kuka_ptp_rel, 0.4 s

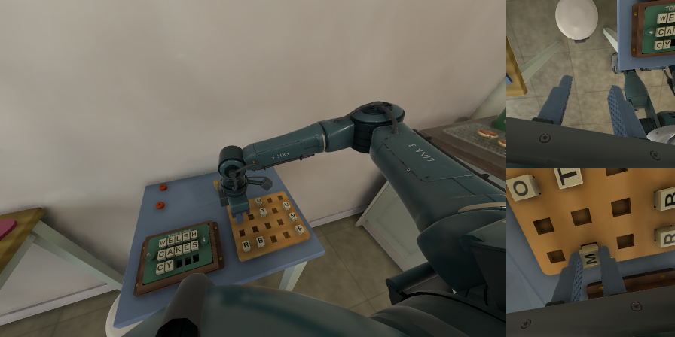R joints 91 26 -106 104 -92 75 -12, 411 -67 46, -1 0 -100, -100 -1 1, 21. L joints 116 76 -88 119 -71 111 -152, 342 335 283, 0 1 -100, -32 -95 -1, 44. Torso joints 381. Base. Camera 110 -25 498, 72 -22 -65, -29 -96 0

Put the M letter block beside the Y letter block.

R: PTP_REL {A1 3.69, A2 -4.76, A3 4.14, A4 1.02, A5 4.65, A6 4.26, A7 4.95}
R: GRIP(15.0)
L: PTP_REL {A1 -0.03, A2 -0.02, A3 -0.03, A4 -0.08, A5 -0.03, A6 -0.01, A7 -0.07}
